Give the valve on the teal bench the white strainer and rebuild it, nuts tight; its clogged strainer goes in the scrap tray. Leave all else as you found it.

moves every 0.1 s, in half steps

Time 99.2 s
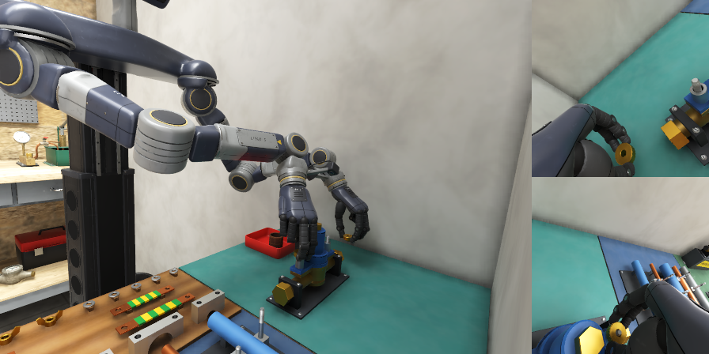C510 R525560388500600500513500401021t514527624i525561626m506565626r490542557l478542552e458504369 L565568436500600500427500569020t515470624i525435626m506436625r490457556l478458551e485538495

Rt500497500i500503500m499503500
R497498499500498500500t500496500i500504500m500503500 Lt502489497i499507498
R497498499t501494500i500509500m500506500r500500502l501498503
R497498499500492500500t501497500i499507500m501504500r500500504l500499503
R497498499500458500500m501502499r500499503l501498505
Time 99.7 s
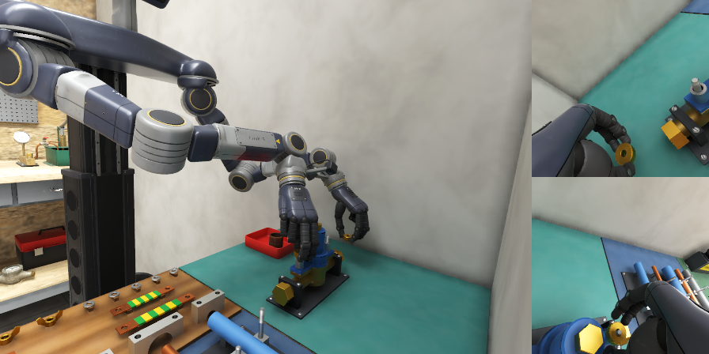C510 R525559388500600500521500402033t515522624i525570626m506571626r490542560l478540555e458504368 L565568437500600500427500569020t515470624i525435626m506436625r490457556l478458551e485538495

R496498498500420500500l501499504e470506422
R496500498500404500500r500500502
R494500499502402499500r500500502l500500502e452498410
R496498500502400499500l500500502
R497498502500408500500r500500502
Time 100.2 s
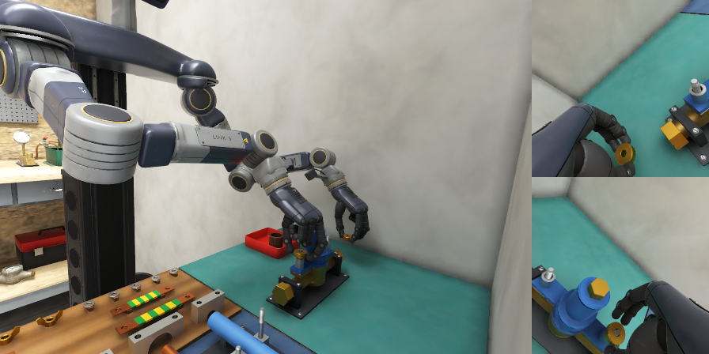C510 R525559388500600500590500456033t515522624i524571626m506570625r490541563l479539559e446505345 L565567436500600500427500569020t515470624i525435626m506436625r490457556l478458551e485538495

R498498501500444500500e470494460
R497498499502480499500r500500502
hold
L497498499
Rt500504500i500495500m500496500r500499501
